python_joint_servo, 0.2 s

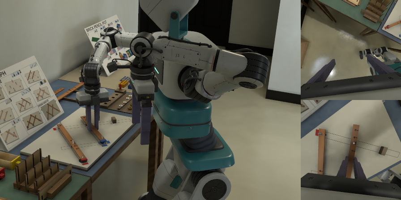R joints 84 52 -100 122 79 -79 146, 368 -200 38, 0 0 -100, -97 -26 0, 21. L joints 24 120 -2 119 126 -97 24, 282 403 321, 0 0 -100, 0 -100 0, 128. Torso joints 337. Base. Camera 530 1625 942, -20 -90 -39, -98 20 4
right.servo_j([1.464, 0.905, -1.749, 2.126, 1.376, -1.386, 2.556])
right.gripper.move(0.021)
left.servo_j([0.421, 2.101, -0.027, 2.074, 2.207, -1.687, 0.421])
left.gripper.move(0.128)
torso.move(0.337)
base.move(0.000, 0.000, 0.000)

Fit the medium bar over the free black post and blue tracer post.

right.servo_j([1.455, 0.904, -1.753, 2.122, 1.365, -1.377, 2.556])
right.gripper.move(0.000)
